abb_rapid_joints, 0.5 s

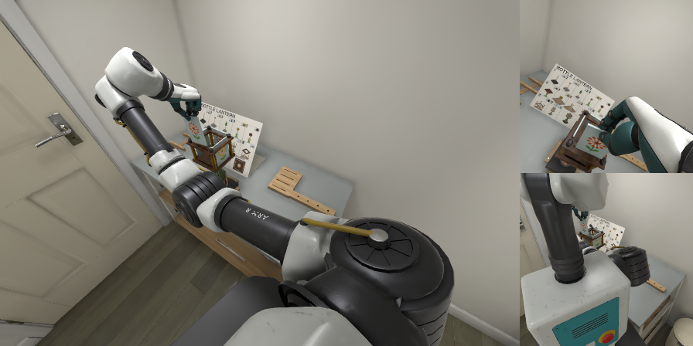R joints 64 -11 63 -51 -104 61, 631 -248 1157, 14 -11 -98, 28 -95 15, 0, tips 15 40 123, 24 52 126, 6 52 124, -10 43 56, -22 42 51. Torso joints 375. Base. Head -41 46. Camera 64 -56 1476, 51 -46 -73, -66 -75 1
MoveAbsJ [63.8,-11.4,63.4,-51.4,-104.1,60.9], vmax, fine, tool0;
g_MoveTo 0.0;
Set_thumb [14.8,40.0,123.1];
Set_index [23.8,51.6,125.6];
Set_middle [6.0,52.2,124.2];
Set_ring [-10.0,43.0,55.5];
Set_little [-22.0,42.4,50.8];
Set_torso [374.6];
Set_base [0.0,0.0,0.0];
Set_head [-41.1,45.9];

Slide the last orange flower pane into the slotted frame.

MoveAbsJ [61.5,-11.9,64.6,-53.4,-102.3,62.1], vmax, fine, tool0;
Set_thumb [23.1,85.0,91.2];
Set_index [15.9,23.9,109.5];
Set_middle [4.0,31.2,110.2];
Set_ring [-10.1,43.3,55.2];
Set_little [-21.4,41.5,51.5];
